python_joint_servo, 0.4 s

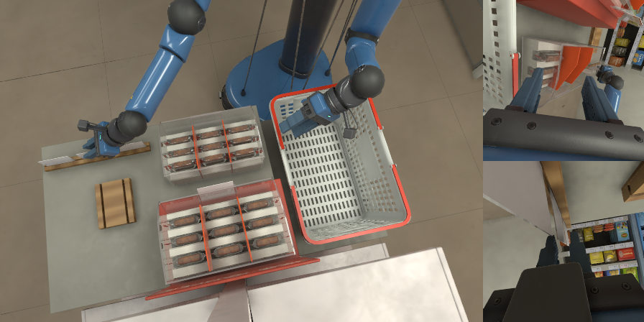R joints 1 46 35 -49 -52 -110, 786 -357 231, 51 -60 -61, 76 65 0, 20. L joints 12 -4 136 38 -92 -134, 483 161 368, 61 -50 -61, 38 -50 78, 56. Torso joints 601. Base. Camera 828 198 1210, -23 -13 -96, -48 88 0
right.servo_j([0.012, 0.796, 0.610, -0.853, -0.914, -1.918])
right.gripper.move(0.020)
left.servo_j([0.211, -0.071, 2.374, 0.664, -1.614, -2.337])
left.gripper.move(0.056)
torso.move(0.601)
base.move(0.000, 0.000, 0.000)

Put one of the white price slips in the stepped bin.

right.servo_j([0.014, 0.810, 0.578, -0.861, -0.899, -1.903])
right.gripper.move(0.000)
